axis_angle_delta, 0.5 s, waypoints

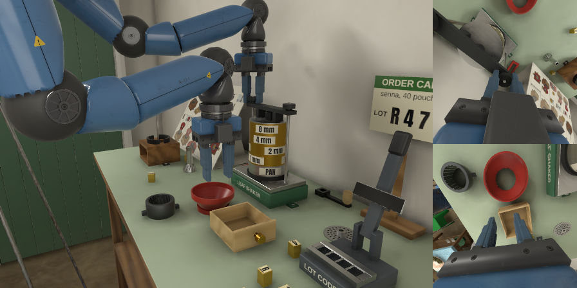R 438 -85 122, 0 -1 -100, 100 -10 0, 38. L 641 79 251, 0 0 -100, -53 85 0, 27. Base. Camera 147 -641 361, 45 85 -27, 88 -47 -2

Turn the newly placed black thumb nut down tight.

right position: 0.0 0.0 0.0
left position: 0.0 0.0 0.0; rotation: 0.00 0.00 -1.00 33.1; gripper: 0.0
base: 0.0 0.0 0.0
